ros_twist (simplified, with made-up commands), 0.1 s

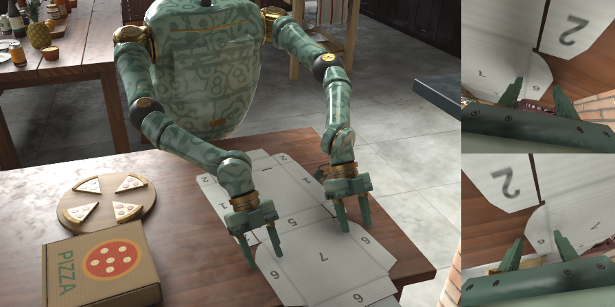R 764 -138 21, 57 8 -82, 0 100 10, 57. L 765 115 21, 57 -6 -82, 1 100 -7, 57. Base. Camera 1359 -466 718, -78 33 -53, 41 91 -3

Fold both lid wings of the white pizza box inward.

right_twist: {linear: {x: -0.002, y: -0.001, z: -0.010}, angular: {x: 0.04, y: -0.01, z: 0.00}}
right_gripper: {position: 0.057}
left_twist: {linear: {x: -0.003, y: 0.004, z: -0.007}, angular: {x: 0.00, y: 0.00, z: 0.00}}
left_gripper: {position: 0.057}
cmd_vel: {linear: {x: 0.000, y: 0.000}, angular: {z: 0.00}}
